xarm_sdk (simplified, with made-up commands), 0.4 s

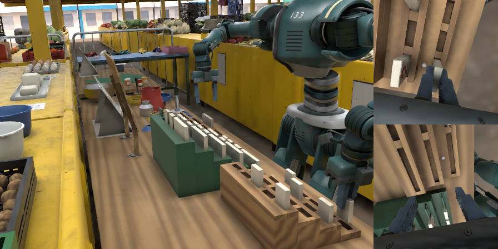R 309 -288 181, 0 17 -98, -100 0 0, 66. L 251 478 79, 0 -17 -99, -100 0 0, 11. Base. Camera 822 1102 516, -28 -92 -29, -95 30 -5
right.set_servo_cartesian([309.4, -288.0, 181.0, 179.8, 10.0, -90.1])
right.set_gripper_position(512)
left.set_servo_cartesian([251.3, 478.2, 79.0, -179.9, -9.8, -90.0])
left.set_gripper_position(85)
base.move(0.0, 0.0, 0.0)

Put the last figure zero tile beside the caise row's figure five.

right.set_servo_cartesian([309.2, -287.9, 181.1, 179.9, 10.0, -90.1])
left.set_servo_cartesian([273.7, 431.5, 146.8, -180.0, -9.8, -90.0])
left.set_gripper_position(0)
